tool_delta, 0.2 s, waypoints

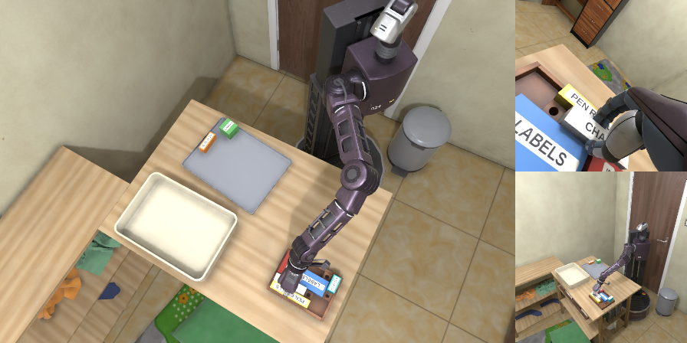R 28 1287 116, 0 100 1, -49 1 -87, 22, tips 12 21 104, 20 56 105, 6 56 105, -9 36 47, -18 35 43. Base. Camera 2148, -6 92 38, 100 7 0

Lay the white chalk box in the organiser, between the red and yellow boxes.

R500500500500500500499t500499500i500501500m500501500r500500500l500500500 B500500500
